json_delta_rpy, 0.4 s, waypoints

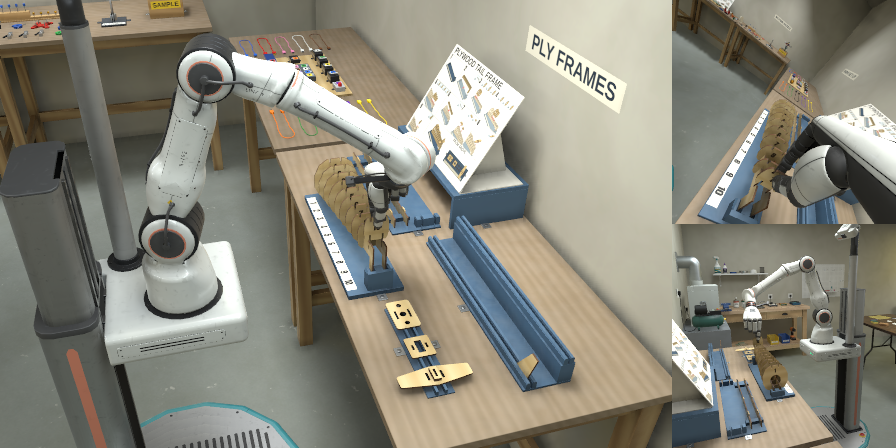R 523 53 194, 2 10 -99, 9 99 10, 0, tips 22 56 176, 24 75 178, 9 64 89, -14 61 80, -31 59 72. Base. Camera 101 -1164 1051, 21 80 -56, 97 -26 0

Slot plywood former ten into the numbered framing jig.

{"arm": {"position": {"x": 0.0, "y": -0.3, "z": -9.6}, "rotation": {"roll": 0.0, "pitch": -0.4, "yaw": 0.5}, "thumb": {"thumb_x": 2.5, "thumb_y": 13.3, "thumb_z": -4.2}, "index": {"index_x": 2.0, "index_y": -14.2, "index_z": -5.3}, "middle": {"middle_x": 0.0, "middle_y": 0.0, "middle_z": -0.2}, "ring": {"ring_x": -0.2, "ring_y": 0.4, "ring_z": -0.3}, "little": {"little_x": 0.6, "little_y": 0.0, "little_z": 0.0}}, "base": {"forward": 0.0, "left": 0.1, "turn_left": 0.0}}
